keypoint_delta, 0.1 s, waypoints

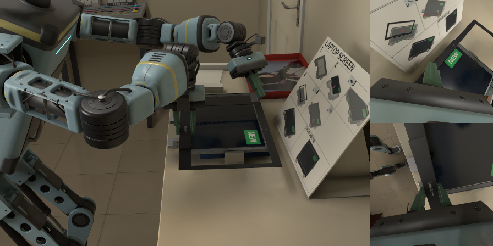R -29 575 1102, 0 100 0, 100 0 -1, 30. L 196 539 1239, 35 74 -58, -85 0 -52, 0. Base. Camera 657, -2 45 89, 100 5 0

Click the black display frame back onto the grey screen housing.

R500500529530501501470501501 L500500500500500500500500500 B500500500
